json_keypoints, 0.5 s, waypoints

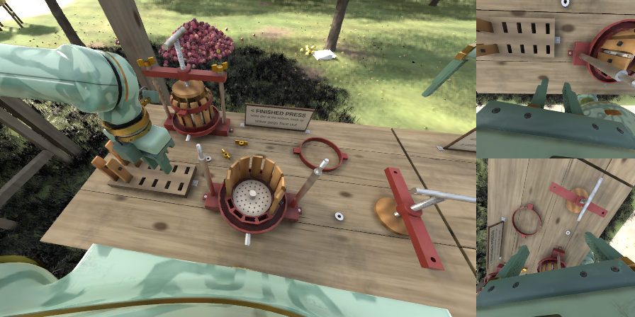R 470 -383 1172, 0 1 -100, -83 -56 0, 110. L 322 229 1042, 0 -1 -100, -20 -98 1, 29. Base. Head 9 54. Camera 137 11 1369, 58 9 -81, 15 -99 0
{"right": {"points": [470.9, -384.1, 1292.2, 524.2, -346.8, 1172.2, 416.8, -420.1, 1172.2]}, "left": {"points": [322.5, 230.8, 1161.5, 317.0, 205.2, 1041.9, 327.1, 253.3, 1041.2]}, "base": [0.0, 0.0, 0.000], "head": [0.152, 0.941]}

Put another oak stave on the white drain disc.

{"right": {"points": [470.9, -384.1, 1292.2, 524.2, -346.9, 1172.2, 416.8, -420.2, 1172.2]}, "left": {"points": [358.7, 422.3, 1127.6, 358.0, 397.4, 1007.7, 359.2, 446.5, 1007.5]}, "head": [0.149, 0.942]}
